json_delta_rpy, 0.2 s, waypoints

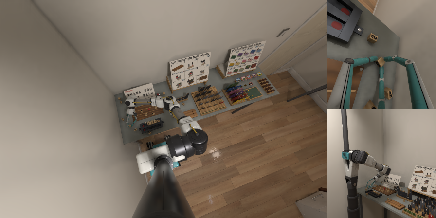R 380 236 19, -57 42 -71, 22 91 35, 25, tips 0 -21 200, 13 8 199, -18 11 199. Base. Camera 31 -20 1144, 34 -11 -93, -31 -95 0

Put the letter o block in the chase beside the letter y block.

{"arm": {"position": {"x": 0.1, "y": -0.1, "z": 0.0}, "grip": 0.13, "thumb": {"thumb_x": 0.0, "thumb_y": -0.1, "thumb_z": -0.1}, "index": {"index_x": -4.0, "index_y": -2.0, "index_z": 0.0}, "middle": {"middle_x": -0.2, "middle_y": -0.2, "middle_z": -0.1}}, "base": {"forward": 0.1, "left": -0.1, "turn_left": 0.0}}
